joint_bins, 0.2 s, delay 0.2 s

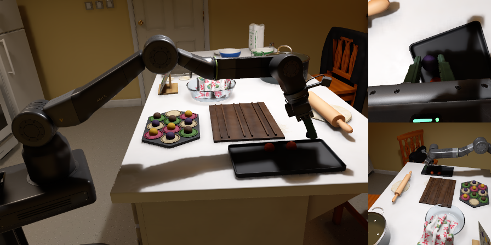R joints 19 73 20 -9 64 22, 825 -365 61, 31 -26 -91, -63 -78 0, 30. Torso joints 441. Base. Camera 151 -953 503, 35 84 -42, 91 -42 -7

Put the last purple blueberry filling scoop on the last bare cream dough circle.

118 106 168 121 112 144 68 128 128 128 128
